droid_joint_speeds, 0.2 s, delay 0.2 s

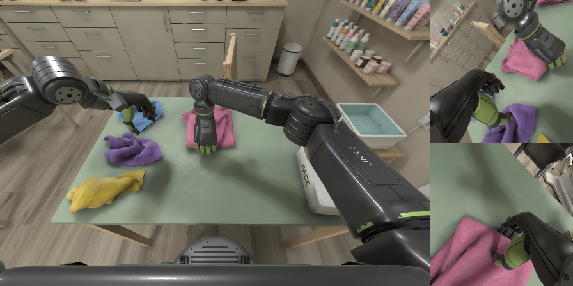R joints 81 2 -89 62 95 -97 -122, 488 15 26, 34 -1 -94, -94 -5 -34, 45, tips 15 19 124, 21 77 125, 4 79 125, -13 78 122, -28 80 109. L joints 74 65 -62 122 73 -73 31, 452 218 161, -1 0 -100, -90 43 1, 51, tips 15 -14 125, 21 -80 125, 4 -80 125, -12 -80 122, -28 -83 109. Torso joints 359. Base. Head 0 52. Camera 98 2 520, 62 0 -79, 0 -100 0

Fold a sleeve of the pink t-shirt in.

[0.02, 0.05, -0.04, 0.17, -0.13, 0.11, 0.11, 1.00, 0.011, 0.091, -0.035, -0.001, -0.053, -0.014, 0.000, -0.032, -0.006, 0.000, -0.008, 0.000, 0.000, -0.009, 0.000, 0.00, 0.00, 0.00, 0.00, 0.00, 0.00, 0.00, 0.46, 0.000, 0.000, 0.000, 0.000, 0.000, 0.000, 0.000, 0.000, 0.000, 0.000, 0.000, 0.000, 0.000, 0.000, 0.000, 0.000, 0.000, 0.000, 0.00, 0.00, 0.00]
